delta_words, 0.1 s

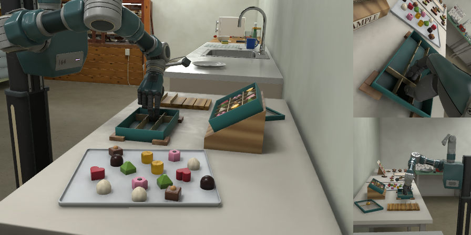R -61 325 1104, -1 100 -4, -13 -4 -99, 19, tips 15 30 124, 24 64 125, 7 64 125, -10 40 66, -21 39 59. Base. Camera 352, 1 29 96, 100 -3 0

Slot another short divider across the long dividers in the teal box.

R up 2 close 1t500500500i500500500m500500500r500500500l500500500
